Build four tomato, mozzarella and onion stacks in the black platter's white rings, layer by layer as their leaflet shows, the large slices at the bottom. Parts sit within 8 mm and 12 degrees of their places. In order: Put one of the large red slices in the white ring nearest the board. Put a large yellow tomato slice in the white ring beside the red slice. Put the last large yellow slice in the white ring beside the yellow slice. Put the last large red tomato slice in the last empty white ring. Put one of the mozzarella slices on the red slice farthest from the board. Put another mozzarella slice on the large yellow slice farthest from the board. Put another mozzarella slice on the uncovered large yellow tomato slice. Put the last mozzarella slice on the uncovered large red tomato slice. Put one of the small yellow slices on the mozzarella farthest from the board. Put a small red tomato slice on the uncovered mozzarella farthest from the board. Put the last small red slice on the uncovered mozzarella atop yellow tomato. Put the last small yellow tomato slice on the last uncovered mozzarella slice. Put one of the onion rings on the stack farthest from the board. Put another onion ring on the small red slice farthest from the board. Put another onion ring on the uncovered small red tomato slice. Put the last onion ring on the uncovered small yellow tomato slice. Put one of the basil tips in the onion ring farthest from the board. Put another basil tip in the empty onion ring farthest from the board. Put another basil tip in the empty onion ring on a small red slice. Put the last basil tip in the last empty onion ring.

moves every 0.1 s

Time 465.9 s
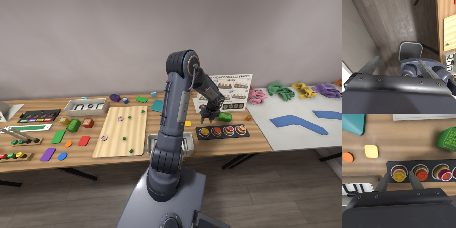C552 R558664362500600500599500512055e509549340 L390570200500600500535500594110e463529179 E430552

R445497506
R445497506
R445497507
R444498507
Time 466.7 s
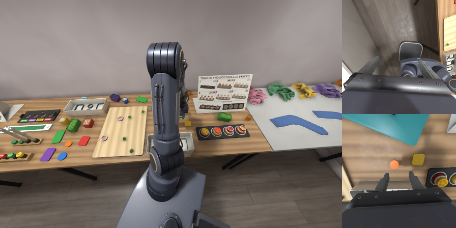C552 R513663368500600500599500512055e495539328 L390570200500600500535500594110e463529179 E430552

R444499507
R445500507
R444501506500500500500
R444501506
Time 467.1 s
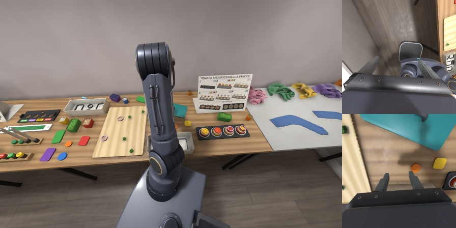C552 R489663372500600500599500512055e487539328 L390570200500600500535500594110e463529179 E430552

R445501507e469507502
R446501507
R445501506
R446502507
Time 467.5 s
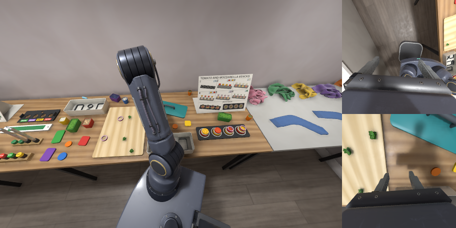C552 R462664376500600500599500512055e473543329 L390570200500600500535500594110e463529179 E430552

R446503507
R446503507
R445504506
R445505506
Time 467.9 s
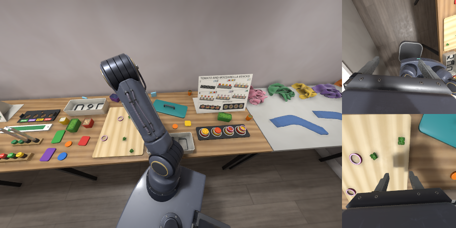C552 R441665379500600500599500512055e460550330 L390570200500600500535500594110e463529179 E430552

R446506507
R446507507
R446510507
R448513506
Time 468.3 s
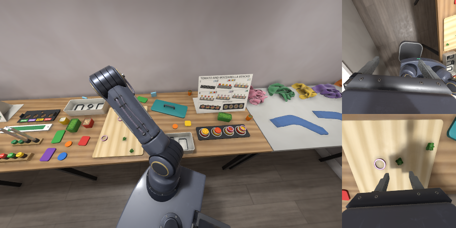C552 R415669383500600500599500512055e446560331 L390570200500600500535500594110e463529179 E430552

R457519505
R469522504
R482521503
R493517501
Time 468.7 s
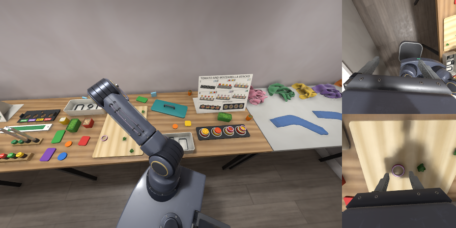C552 R400678385500600500599500512055e438573333 L390570200500600500535500594110e464529179 E430552

R500509500
R501503499
hold
hold
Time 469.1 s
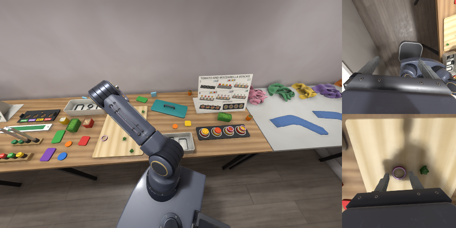C552 R400681385500600500599500512055e437575334 L390570200500600500535500594110e464529179 E430552

hold
hold
R501499500
R502499500
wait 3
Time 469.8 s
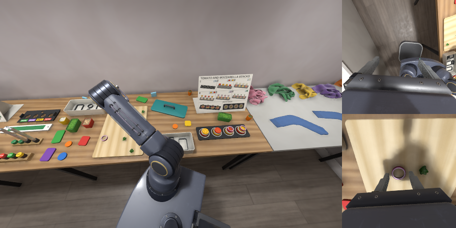C552 R400681385500600500599500512055e437575334 L390570200500600500535500594110e464529179 E430552

R500505500500500500497
R500510500
R500509500
R501505500
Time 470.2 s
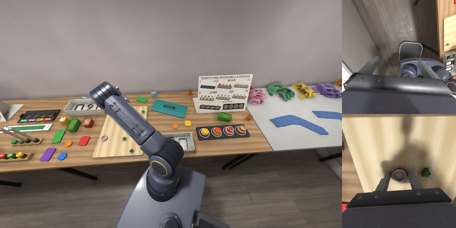C552 R400684385500600500599500512052e436577335 L390570200500600500535500594110e464529179 E430552

R501502499500500500497
hold
R500499499500500500497
hold
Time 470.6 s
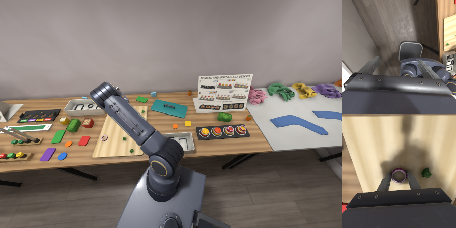C552 R400685385500600500599500512046e436578335 L390570200500600500535500594110e464529179 E430552

R501499500500500500497
hold
R501499499500500500497
hold
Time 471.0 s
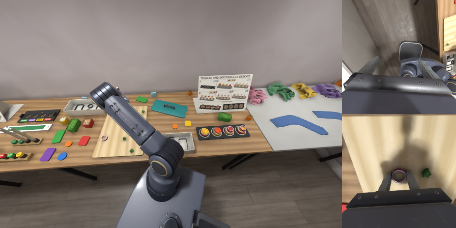C552 R400685385500600500599500512041e436578335 L390570200500600500535500594110e464529179 E430552

hold
hold
R502489500
R505479499
R515472497
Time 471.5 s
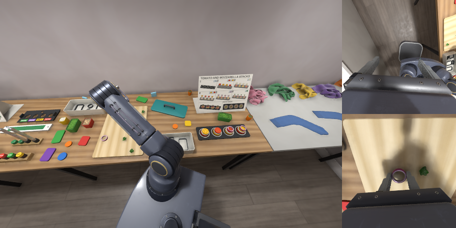C552 R401680385500600500599500512041e437574334 L390570200500600500535500594110e464529179 E430552

R528472495
R540474493e522466492
R550479492e526466492
R554485491500500500500
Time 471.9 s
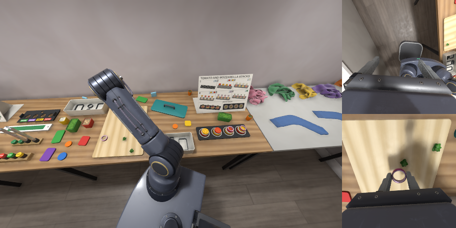C552 R414671383500600500599500512041e447560331 L390570200500600500535500594110e464529179 E430552

R555488491
R556490491
R557492490
R556493490
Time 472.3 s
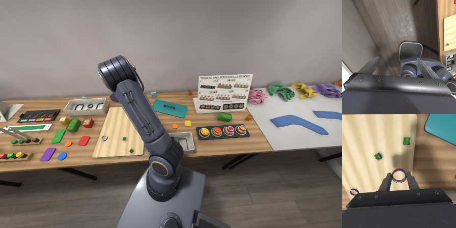C552 R440666378500600500599500512041e461549330 L390570200500600500535500594110e463529179 E430552

R556494491
R556495491
R557495490
R557495490
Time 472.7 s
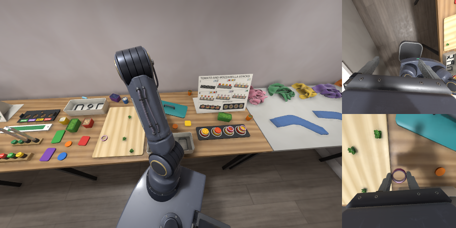C552 R464664374500600500599500512041e476542329 L390570200500600500535500594110e463529179 E430552

R556496491
R555497491
R556497491
R556497490
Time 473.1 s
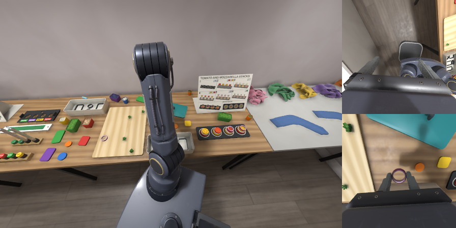C552 R488662370500600500599500512041e489538327 L390570200500600500535500594110e463529179 E430552

R556498490
R556498491
R557499491
R557499491
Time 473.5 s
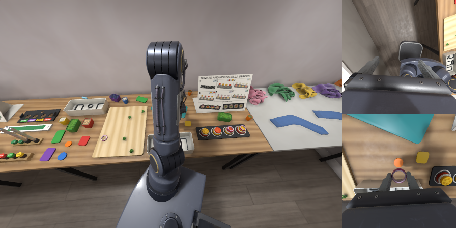C552 R512662366500600500599500512041e497538326 L390570200500600500535500594110e463529179 E430552

R555499491500500500500
R555500491
R556500491
R557500490
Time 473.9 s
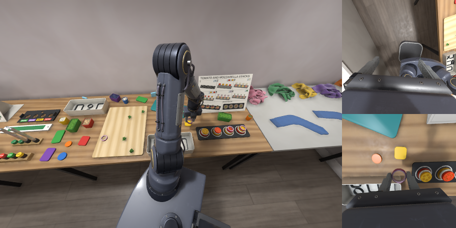C552 R536662362499600500599501512041e502540331 L390570200500600500535500594110e463529179 E430552

R557501491
R556502491
R556502491
R555503491
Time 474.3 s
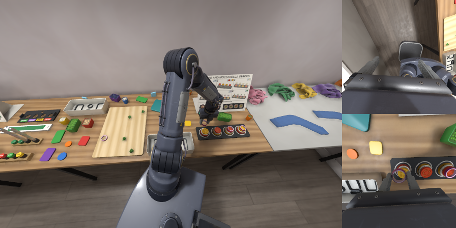C552 R560663358499600500599501512041e509548339 L390570200500600500535500594110e463529179 E430552

R554504491
R548506491
R540507492
R527509495
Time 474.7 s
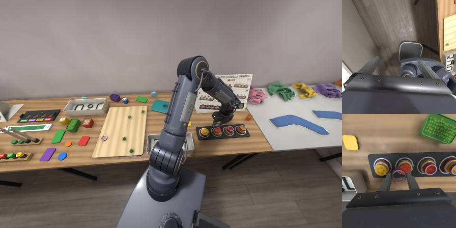C552 R581665354499600499599501512041e521557345 L390570200500600500535500594110e462529179 E430552

R515511497
R505507498
R502502499
hold
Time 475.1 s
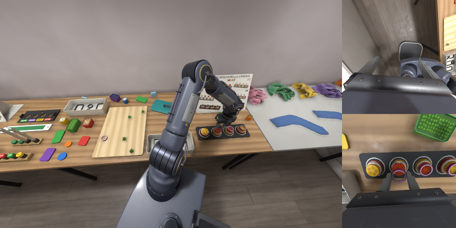C552 R585669353500600500599500512041e525561347 L390570200500600500535500594110e462529179 E430552

hold
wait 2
R499499499
R498499499e497501502
hold
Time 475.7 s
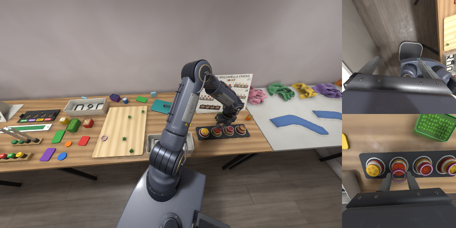C552 R585668353500600500599500512041e524561347 L390570200500600500535500594110e462529179 E430552

hold
hold
R500506500
R500513501
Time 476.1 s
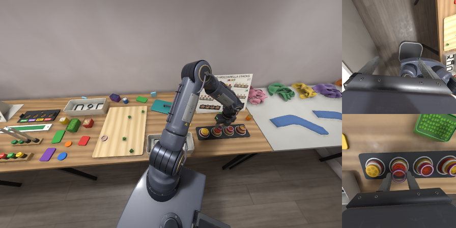C552 R585669354500600500599500512041e524562347 L390570200500600500535500594110e463529179 E430552

R500517501
R500517500
R500513499
R500507500501500500514
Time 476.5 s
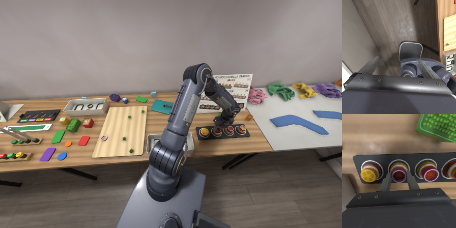C552 R585677354500600500599500512041e527566349 L390570200500600500535500594110e462529179 E430552

hold
hold
hold
hold
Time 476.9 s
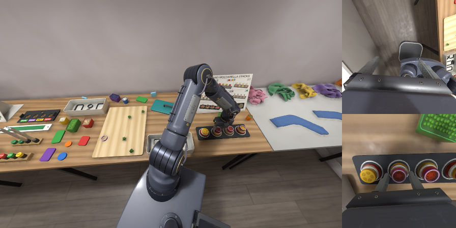C552 R585677354500600500599500512055e527566349 L390570200500600500535500594110e462529179 E430552

hold
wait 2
R497491499
R493482500
R480479502
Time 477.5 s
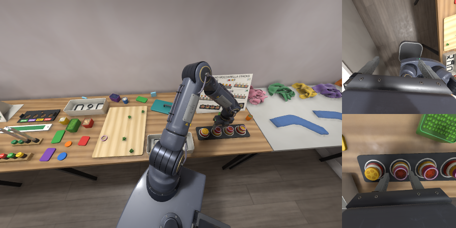C552 R583674354500600500599500512055e525563348 L390570200500600500535500594110e462529179 E430552

R466481505
R456484506
R450487506
R445490506
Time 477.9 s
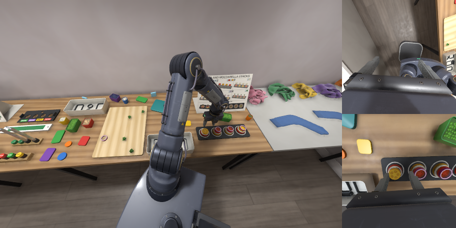C552 R563666357500600500599500512055e513552343 L390570200500600500535500594110e463529179 E430552

R446492505
R444494504
R446495503
R446496503e482485482
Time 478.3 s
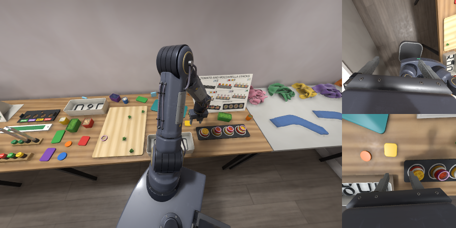C552 R539664360500600501599500512055e503543334 L390570200500600500535500594110e463529179 E430552

R445496503e484486482
R445497502e489488482
R444498501e492490483
R444498500e493493485
